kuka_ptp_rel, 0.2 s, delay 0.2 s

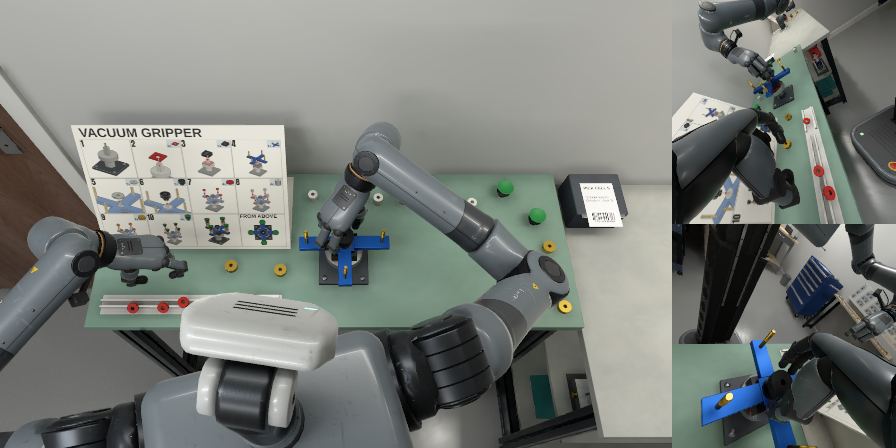R joints 20 54 -21 119 97 -96 -70, 418 -185 141, 1 -1 -100, -51 86 -1, 50, tips 17 13 123, 27 80 125, 6 80 124, -13 40 67. L joints 14 74 -23 131 96 -64 -40, 417 184 152, -1 0 -100, -9 100 1, 23, tips 17 -19 108, 26 -74 109, 6 -43 75, -13 -40 66. Torso joints 748. Camera -39 -46 1141, 43 -12 -89, -25 -97 0

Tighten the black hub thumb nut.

R: PTP_REL {A1 0.07, A2 -0.04, A3 -0.05, A4 -0.07, A5 -0.02, A6 -0.01, A7 0.01}
R: GRIP(39.0)
R: SET_thumb({thumb_x 0.0, thumb_y 1.1, thumb_z 0.0})
R: SET_index({index_x -0.2, index_y -2.1, index_z 0.0})
R: SET_middle({middle_x 0.0, middle_y -2.1, middle_z 0.0})
L: PTP_REL {A1 0.03, A2 -0.04, A3 -0.02, A4 -0.08, A5 0.03, A6 -0.03, A7 -0.05}
L: GRIP(23.3)
